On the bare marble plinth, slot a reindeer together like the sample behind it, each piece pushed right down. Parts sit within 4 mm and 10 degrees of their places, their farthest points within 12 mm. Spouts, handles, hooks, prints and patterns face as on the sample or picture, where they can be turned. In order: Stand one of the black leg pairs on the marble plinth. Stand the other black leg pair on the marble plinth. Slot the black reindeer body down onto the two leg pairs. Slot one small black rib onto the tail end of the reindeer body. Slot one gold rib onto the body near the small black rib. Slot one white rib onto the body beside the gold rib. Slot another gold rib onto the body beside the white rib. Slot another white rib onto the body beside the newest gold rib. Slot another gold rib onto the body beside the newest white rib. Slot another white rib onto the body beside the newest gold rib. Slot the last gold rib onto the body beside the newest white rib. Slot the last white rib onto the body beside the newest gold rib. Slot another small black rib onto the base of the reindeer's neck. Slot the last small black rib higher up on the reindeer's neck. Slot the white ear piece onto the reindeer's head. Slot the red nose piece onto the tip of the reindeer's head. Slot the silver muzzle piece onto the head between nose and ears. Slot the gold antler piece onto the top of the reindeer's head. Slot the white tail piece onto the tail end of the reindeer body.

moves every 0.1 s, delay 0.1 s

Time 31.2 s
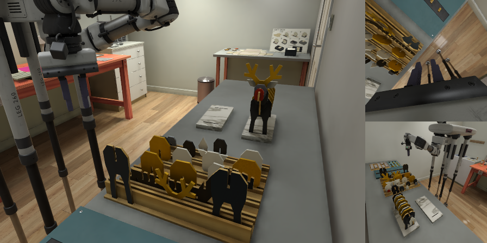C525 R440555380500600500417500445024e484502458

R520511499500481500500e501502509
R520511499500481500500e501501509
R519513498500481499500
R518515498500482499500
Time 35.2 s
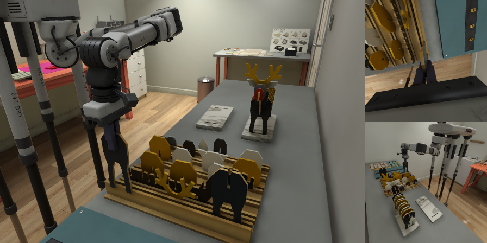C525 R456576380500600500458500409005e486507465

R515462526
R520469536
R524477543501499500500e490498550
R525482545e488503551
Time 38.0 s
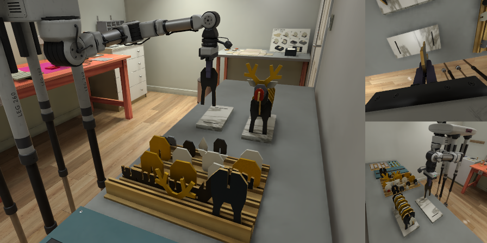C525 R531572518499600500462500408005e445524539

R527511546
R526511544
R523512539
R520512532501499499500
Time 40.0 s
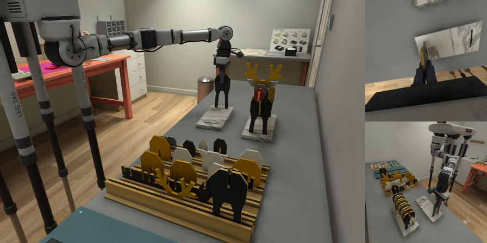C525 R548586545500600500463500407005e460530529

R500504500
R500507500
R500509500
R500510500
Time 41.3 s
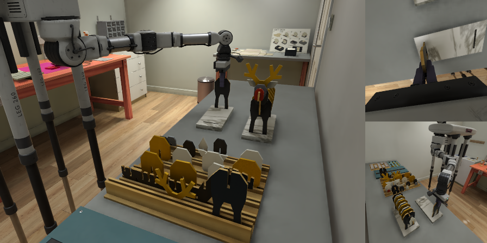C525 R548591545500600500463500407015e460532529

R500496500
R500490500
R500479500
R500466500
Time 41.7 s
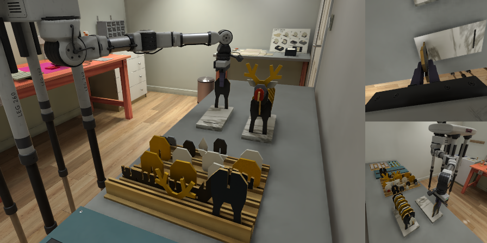C525 R548588546500600500463500407013e460530529

R499458494
R497455482
R495463468500501500511
R494476456e493493505
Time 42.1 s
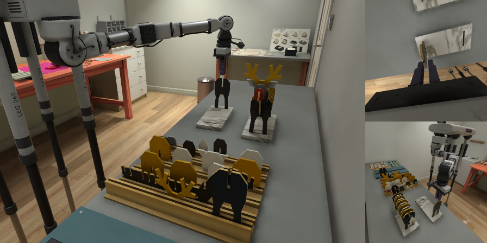C525 R547570540500600500463500407013e458521530

R493489448
R493497445
R492500445
R492501444
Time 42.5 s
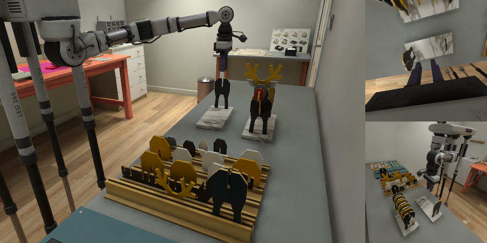C525 R545566518501600500462501408024e456521531

R493501444499501500500
R493501444
R493501445
R493500444
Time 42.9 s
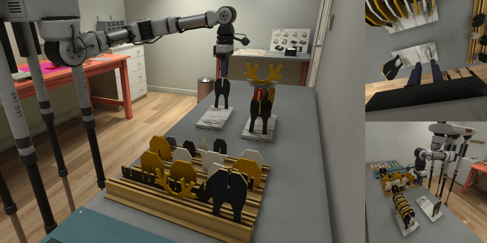C525 R541566493501600500461500408024e460521528

R492500444500501501500
R492501445
R493501445
R493500445
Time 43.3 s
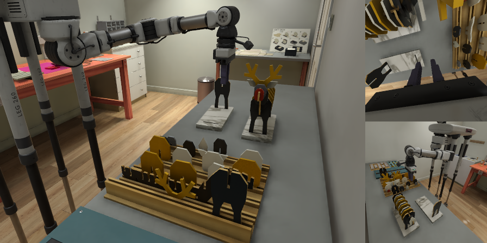C525 R538566469500600500460500408024e467520520

R492500445
R492501445e519503474
R493501444500501500500
R493501444
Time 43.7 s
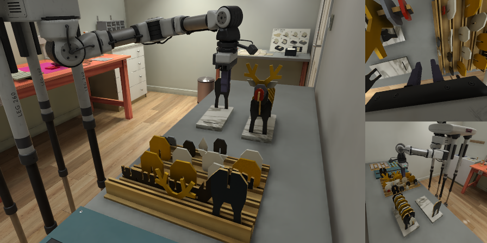C525 R535567445500600500460500408024e476520508

R493500445
R492500445
R492501445
R493501445500501500500
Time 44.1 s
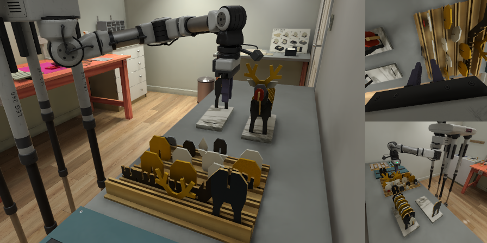C525 R532567420500600501460501409024e483518492

R493501445
R492500444
R492500444
R493501445
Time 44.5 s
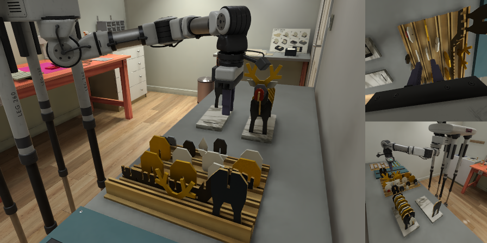C525 R529567396500600501459501409024e488518472

R493501445499501500500
R492500444
R492500446
R493501448
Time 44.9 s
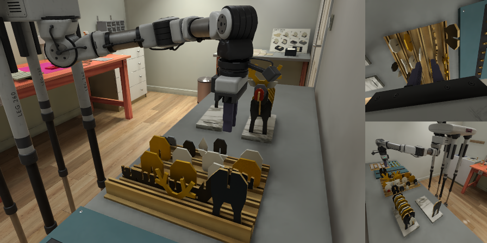C525 R526567371499600500458500409024e488518449

R494503455
R495506463500501499500
R497508476
R499509489
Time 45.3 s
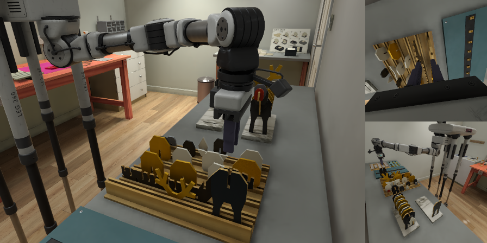C525 R524569353500600501457501410024e484519432

R500508497
hold
hold
hold
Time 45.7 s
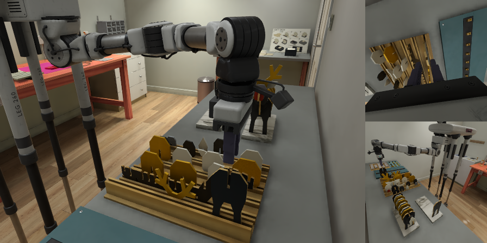C525 R524572351500600501457501410024e484520432

hold
hold
R500506500
R500514500500500501500
R500523500
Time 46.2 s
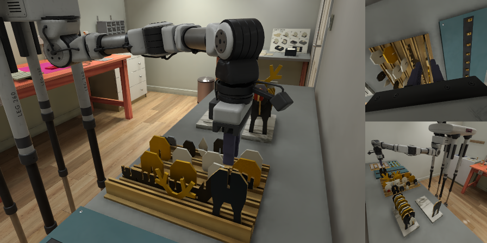C525 R524574352500600500457500409024e484521432

R500528500
R500530500
R500527500499500500500
R500520500
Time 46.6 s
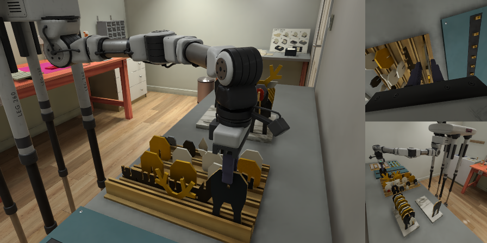C525 R523587351499600500457500410024e484527432

R500513500
hold
R500502500
R500500500500500500476
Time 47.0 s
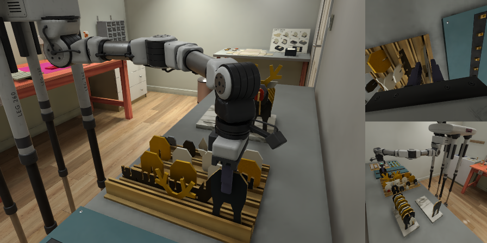C525 R523590351499600500457499410024e485529433

hold
hold
hold
hold
hold
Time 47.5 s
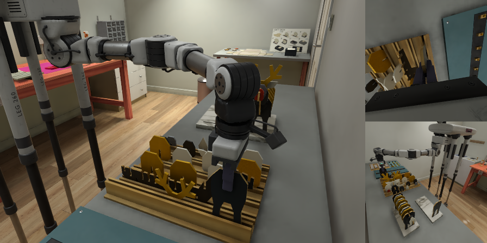C525 R523590351499600500457499410005e485529433

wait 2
R501491500
R501481500
R500471501
R499464501e499486499
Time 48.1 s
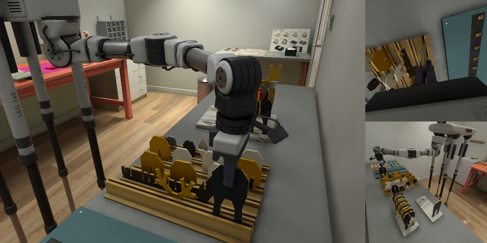C525 R524585351499600500457499410005e484526433

R500457501
R500454501
R500450505
R500450512
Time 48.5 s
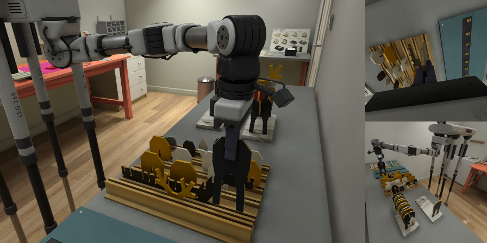C525 R524566352499600500457499410005e483517432

R501458527500499500500
R502469540
R503485549
R503498553
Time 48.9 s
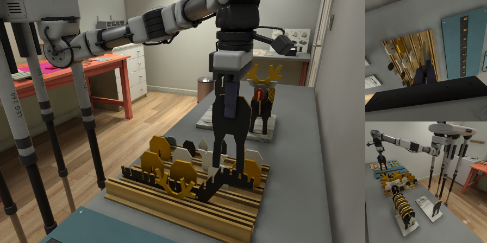C525 R524549365500600499458499409005e486509448

R503506554501499501500
R503510554
R503511554
R503511554
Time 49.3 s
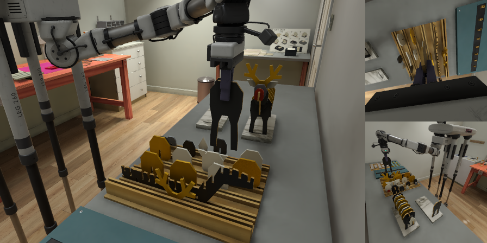C525 R525552389499600500459500409005e487511471

R503511554500499500500e494510549
R503511553
R503511553
R503511553
